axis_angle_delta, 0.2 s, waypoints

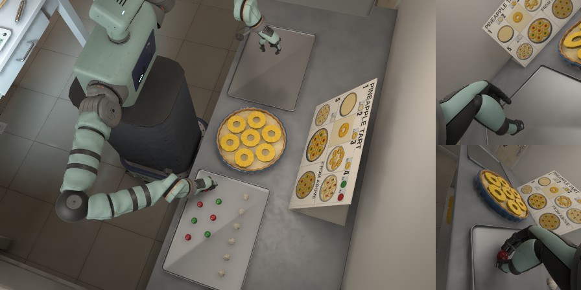R 422 -308 22, -1 0 -100, 77 64 -1, 17, tips 12 25 105, 20 55 106, 5 55 105. L 504 241 134, -1 0 -100, -100 0 1, 24, tips 13 -14 105, 13 -65 106, 5 -37 62. Base. Camera 694 -605 1293, -20 34 -92, 94 32 -9

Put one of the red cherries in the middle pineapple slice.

right position: 0.0 0.0 0.0; rotation: 0.24 -0.93 -0.29 0.6; gripper: 0.1; thumb: 0.1 0.7 -0.2; index: 0.0 -0.4 -0.1; middle: 0.0 -0.4 -0.1
left position: 0.0 0.0 0.0; gripper: 2.3; thumb: 0.1 0.0 0.0; index: 0.0 -0.1 0.0; middle: 0.0 0.0 -0.1
base: 0.1 0.1 0.0
